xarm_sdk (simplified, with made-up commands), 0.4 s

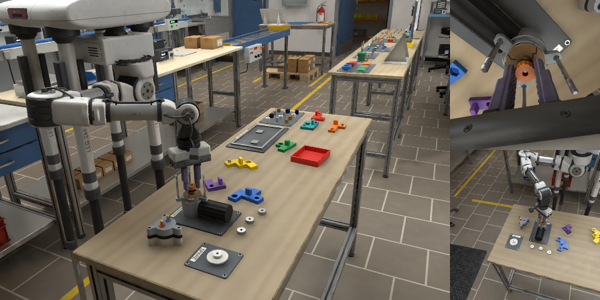R 578 -93 101, 0 -1 -100, -38 -92 1, 24. Base. Camera 1315 -788 628, -60 70 -39, 76 64 -4
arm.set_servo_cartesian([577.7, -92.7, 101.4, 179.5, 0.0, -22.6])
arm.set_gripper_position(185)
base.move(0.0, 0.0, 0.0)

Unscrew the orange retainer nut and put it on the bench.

arm.set_servo_cartesian([577.4, -92.3, 102.3, 179.9, 0.3, 27.0])
arm.set_gripper_position(151)
base.move(0.0, -0.1, 0.0)
